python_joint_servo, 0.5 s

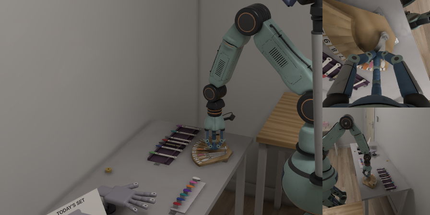R joints 10 32 121 5 21 -129, 387 -68 832, -1 1 -100, -42 91 2, 1, tips 0 -10 147, 6 5 146, -6 5 146. Torso joints 282. Base. Camera -230 1511 1753, 44 -80 -40, -88 -47 -3
arm.servo_j([0.169, 0.555, 2.106, 0.085, 0.369, -2.250])
arm.gripper.move(0.001)
arm.move_thumb(0.000, -0.010, 0.147)
arm.move_index(0.006, 0.005, 0.146)
arm.move_middle(-0.006, 0.005, 0.146)
torso.move(0.282)
base.move(0.000, 0.000, 0.000)

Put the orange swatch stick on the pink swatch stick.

arm.servo_j([0.168, 0.586, 2.101, 0.092, 0.343, -2.256])
arm.gripper.move(0.000)
arm.move_thumb(0.000, -0.002, 0.143)
arm.move_index(-0.001, 0.000, 0.142)
arm.move_middle(0.001, -0.001, 0.142)
